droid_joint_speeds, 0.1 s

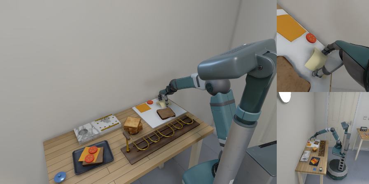R joints -6 23 98 20 -5, 664 76 23, 4 -5 -100, 98 18 3, 77, tips 15 1 125, 21 93 126, 4 93 125. Torso joints 456. Camera -306 504 731, 84 -20 -50, -26 -96 -4

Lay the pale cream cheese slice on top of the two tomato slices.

[0.00, 0.00, 0.00, 0.00, 0.00, 0.29, 0.000, 0.000, 0.000, 0.000, 0.000, 0.000, 0.000, -0.014, 0.003, 0.000]
